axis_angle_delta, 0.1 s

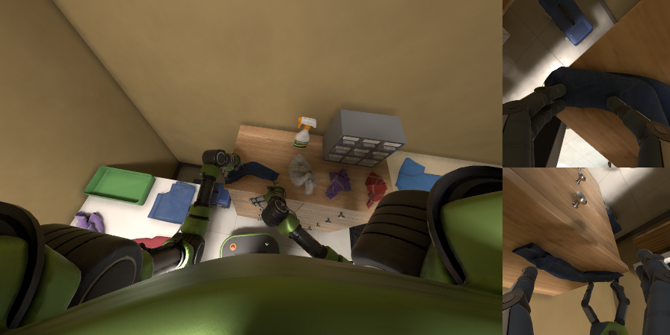R 354 -88 238, 44 29 -85, -60 80 -3, 126, tips 0 -75 145, 12 74 146, -12 74 147. L 485 55 202, 0 0 -100, 49 -87 0, 54, tips 0 36 145, 12 -35 147, -12 -35 147. Base. Camera 95 -6 1015, 45 -4 -89, -8 -100 0

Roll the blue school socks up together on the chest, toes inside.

right position: 0.0 0.0 0.0; thumb: 0.0 0.0 0.0; index: 0.0 0.0 0.0; middle: 0.0 -0.1 0.0
left position: -0.1 0.0 -1.3; rotation: -0.49 -0.73 -0.47 0.1; gripper: 5.5; thumb: 0.0 0.0 0.0; index: 0.0 -0.1 0.0; middle: 0.0 -0.1 0.0
base: 0.0 0.0 0.0
